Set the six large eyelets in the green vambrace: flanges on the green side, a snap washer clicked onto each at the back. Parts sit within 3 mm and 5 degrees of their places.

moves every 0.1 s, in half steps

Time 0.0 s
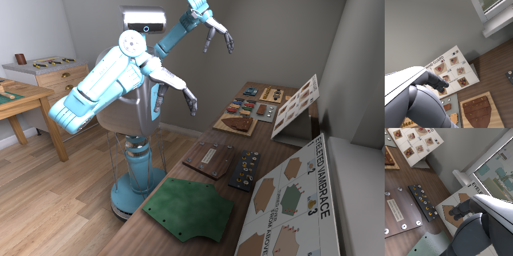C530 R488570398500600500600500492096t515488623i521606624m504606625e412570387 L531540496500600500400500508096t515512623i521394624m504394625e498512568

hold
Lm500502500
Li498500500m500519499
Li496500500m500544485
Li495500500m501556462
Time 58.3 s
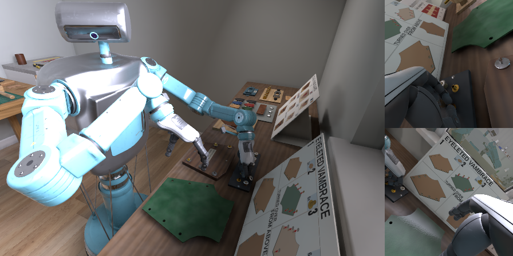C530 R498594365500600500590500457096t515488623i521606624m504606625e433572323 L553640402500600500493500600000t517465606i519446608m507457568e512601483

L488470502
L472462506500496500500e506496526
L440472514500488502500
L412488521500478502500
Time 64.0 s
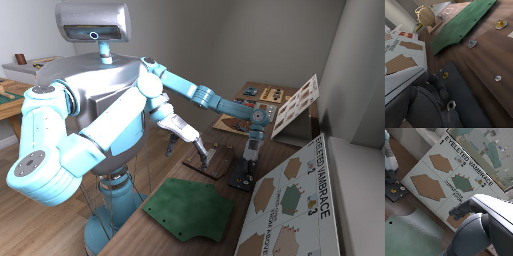C530 R498594365500600500590500457096t515488623i521606624m504606625e432572323 L559643410500600500535500594013t517472607i518433607m507456574e515589474

Lt500498500i500502501
Lt500495500i500504501
Li500505500
Li500505500
Li501505500
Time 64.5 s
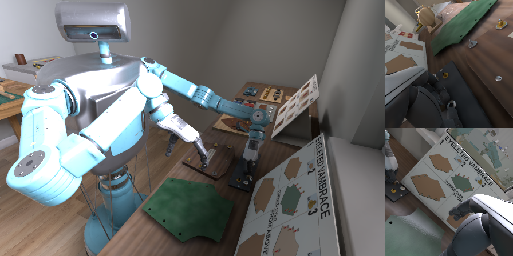C530 R498594365500600500590500457096t515488623i521606624m504606625e432572323 L559643410500600500535500594006t518468607i518438608m507456574e515589474

Lt500499500i501505500
Lt500498500i500502500
Lt500501499i500501499
Lt500498498i500502498m500500497
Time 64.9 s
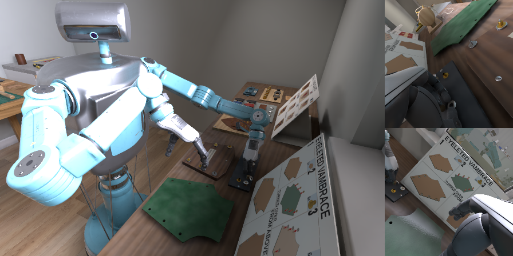C530 R498594365500600500590500457096t515488623i521606624m504606625e432572323 L559643410500600500534500594005t517468607i518440608m507456574e515589474

Lt501499498
Lt501496498i501504499m500500497
Lm500500497
Lt500497499m500500497
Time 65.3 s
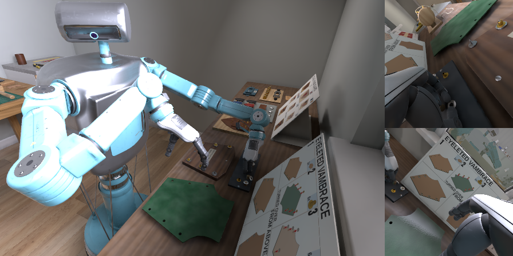C530 R498594366500600500590500457096t515488623i521606624m504606625e432572323 L559643410500600500534500594005t518468606i518440608m507456570e515589474

Lm500500497
L500500500m500500497
L500494500
L500488500m500500497
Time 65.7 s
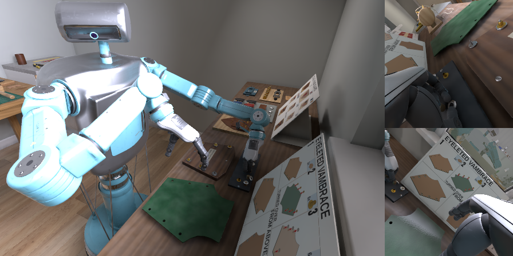C530 R498594365500600500590500457096t515488623i521606624m504606625e432572323 L559642410500600500535500594005t518468607i519441608m507456567e515589474

L500480500
L500478500500494500500
L500478500500484500500
L502482500500476500500
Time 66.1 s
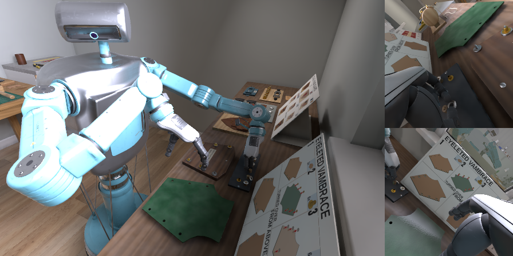C530 R498594365500600500590500457096t515488623i521606624m504606625e432572323 L559638410500600500530500596005t518468607i519441608m507456565e516590478

L504490496498472500500
L508498492498470500500
L510502492500468500500
L510500492500468500500
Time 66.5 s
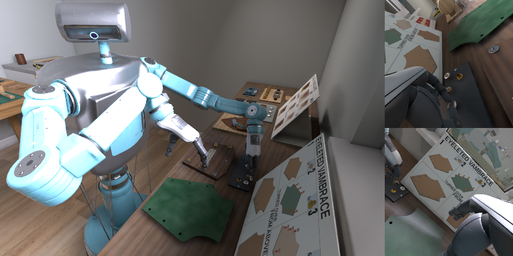C530 R498594365500600500590500457096t515488623i521606624m504606625e432572323 L560637408500600500508500600005t518468607i519441608m507456565e515593482

L508500492500468500500
L508500494500470500500
L508500492500470500500
L508502494500472500500
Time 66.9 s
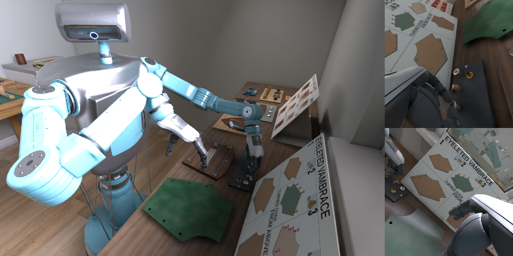C530 R498594365500600500590500457096t515488623i521606624m504606625e432572323 L562637407500600500485500599005t518468607i519441608m507456565e515595485

L504504496498478498500
L500504500498484498500
L500502500
hold
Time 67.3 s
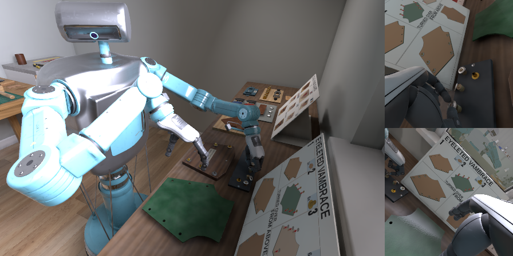C530 R498594366500600500590500457096t515488623i521606624m504606625e432572323 L562637406501600499473501596005t518468607i519441608m507456565e514597486

hold
hold
L500502500
L500506500502500502500
L500510500
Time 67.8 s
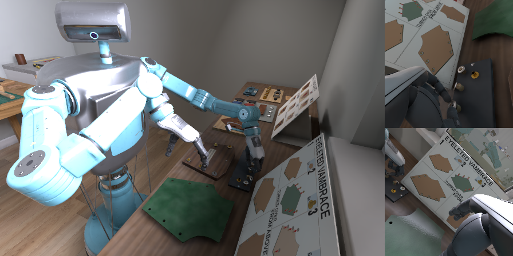C530 R498594365500600500590500457096t515488623i521606624m504606625e432572323 L562638406500600500473500596005t518468607i519441608m507456565e514597486

L500508500
L498508500
hold
L500502500
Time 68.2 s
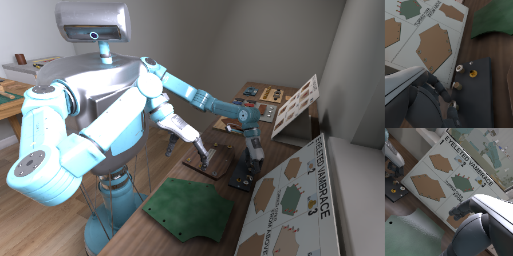C530 R498594365500600500590500457096t515488623i521606624m504606625e432572323 L562640406500600500473500596005t518468607i519441608m507456565e514598486

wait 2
L500500500
hold
Lt500498499i500502499
Lt500501500i500501500
Li500499500
Lt500502500i500498500
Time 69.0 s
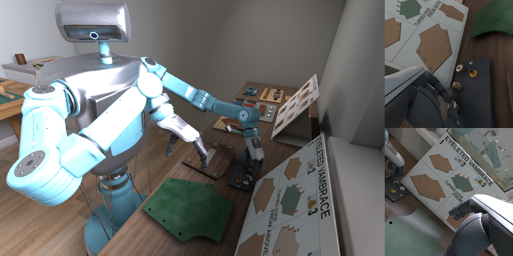C530 R498594365500600500590500457096t515488623i521606624m504606625e432572323 L562640406500600500473500596005t518468607i519441608m507456565e514598486

Lt500503500i500497500
Lt500505500i499493500m500501504
Lt500503500m500500506
Lm500501507
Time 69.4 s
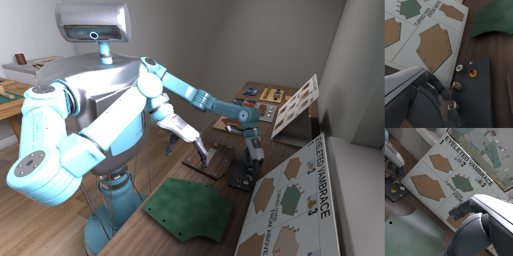C530 R498594365500600500590500457096t515488623i521606624m504606625e432572323 L562640406500600500473500596012t518473607i518435608m507457568e514598486

Lm500500506
hold
hold
hold
L500498500
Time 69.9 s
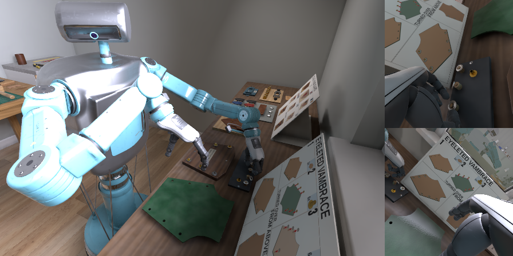C530 R498594365500600500590500457096t515488623i521606624m504606625e432572323 L562640406500600500473500596013t518473607i518433608m507457574e514598486

L500492500
L500486500e506490506
L500482500
L500484500m499500501
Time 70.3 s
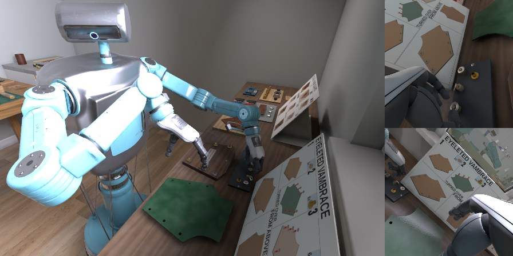C530 R498594365500600500590500457096t515488623i521606624m504606625e432572323 L562637406500600500473500596013t518473607i518433608m507457574e515596486

L500492500
hold
hold
L492500492500506500500t500498499i500501499
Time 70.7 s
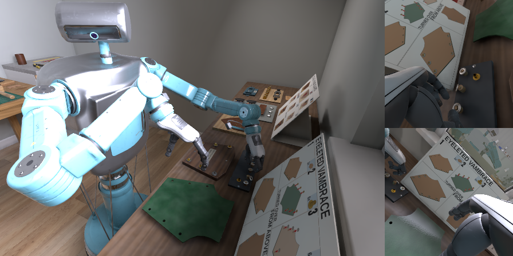C530 R498594365500600500590500457096t515488623i521606624m504606625e433572323 L562636406500600500474500596013t518473607i518433608m506457574e515596486

L482498484500514500500t500497499i500503499m500500499
L468496472500522500500t500498500i500503500m501500500
L458496462500528500500t499500500i500501500
L452500454500532500500t500498499i500502499m500500498
